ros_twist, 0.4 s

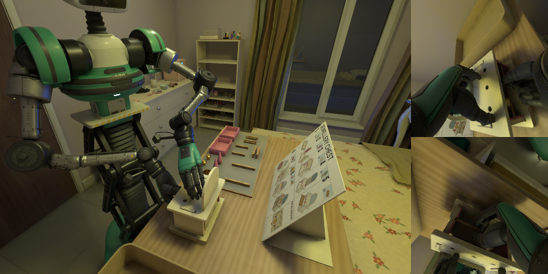R 469 -59 59, 99 11 -9, -10 2 -100, 5, tips 16 36 124, 25 56 125, 7 57 126, -10 41 58, -21 38 54. L 489 -27 126, 31 18 -93, -58 81 -3, 91, tips 18 7 123, 22 -94 127, 4 -104 125, -12 -105 122, -28 -105 102. Base. Camera 840 -407 575, -55 69 -46, 78 62 -1

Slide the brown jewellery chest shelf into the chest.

right_twist: {linear: {x: -0.056, y: -0.006, z: 0.006}, angular: {x: 0.00, y: 0.00, z: 0.00}}
right_gripper: {position: 0.014}
right_thumb: {thumb_x: -0.003, thumb_y: -0.009, thumb_z: 0.003}
right_index: {index_x: -0.002, index_y: 0.012, index_z: -0.001}
right_middle: {middle_x: 0.000, middle_y: 0.012, middle_z: 0.000}
right_ring: {ring_x: 0.000, ring_y: -0.001, ring_z: 0.009}
right_little: {little_x: -0.002, little_y: 0.000, little_z: 0.009}
left_twist: {linear: {x: -0.001, y: 0.000, z: 0.057}, angular: {x: 0.00, y: 0.00, z: 0.00}}
left_gripper: {position: 0.096}
left_thumb: {thumb_x: -0.008, thumb_y: 0.008, thumb_z: 0.002}
left_index: {index_x: -0.007, index_y: -0.032, index_z: -0.005}
left_middle: {middle_x: 0.000, middle_y: 0.000, middle_z: 0.000}
left_ring: {ring_x: 0.000, ring_y: 0.000, ring_z: 0.000}
left_little: {little_x: 0.002, little_y: -0.002, little_z: -0.001}
cmd_vel: {linear: {x: 0.000, y: 0.000}, angular: {z: 0.000}}
